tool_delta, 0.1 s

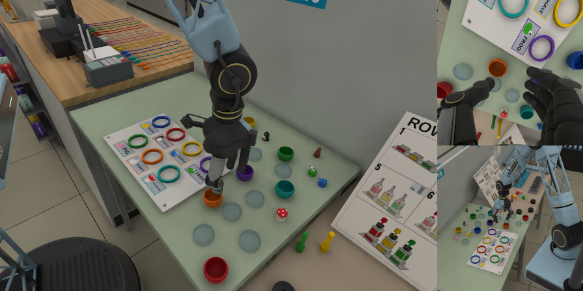R 26 467 437, 1 100 3, 37 -3 93, 62, tips 0 -44 176, 30 41 178, 0 41 178, -30 41 178. Base. Camera 548, 2 65 76, 100 -2 0

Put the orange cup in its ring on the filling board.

R501497499500499537499t500500500i500500500m500500500r500500500 B500500500
